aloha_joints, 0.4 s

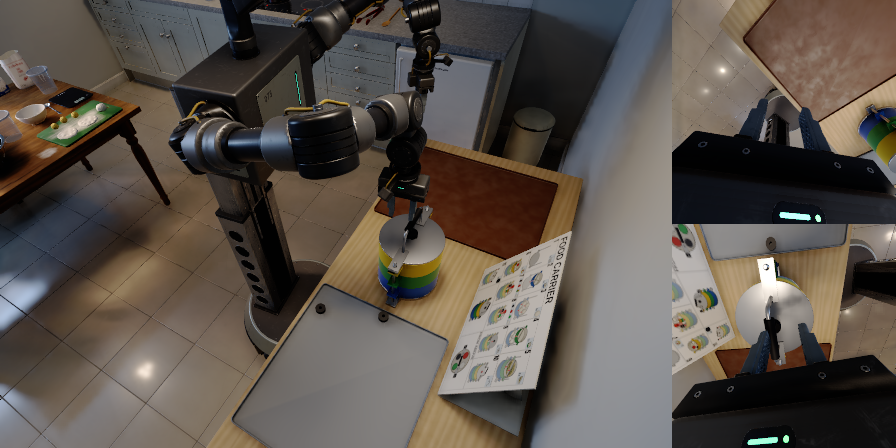R joints 113 15 -111 106 -69 17 89, 495 -109 300, 0 0 -100, -100 -2 0, 40. L joints 123 60 -122 128 -78 11 3, 403 396 292, 0 0 -100, 49 -87 0, 45. Torso joints 880. Base. Camera 655 -761 1013, -31 59 -75, 91 40 -7
[2.147, 1.054, -2.126, 2.227, -1.369, 0.191, 0.055, 0.41, 1.973, 0.254, -1.943, 1.845, -1.211, 0.302, 1.555, 0.36, 0.880, 0.000, 0.000, 0.000]

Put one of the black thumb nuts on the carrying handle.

[2.143, 1.054, -2.127, 2.225, -1.367, 0.187, 0.053, 0.41, 1.913, 0.408, -2.016, 2.133, -1.156, 0.108, 1.377, 0.36, 0.881, 0.000, 0.000, 0.000]
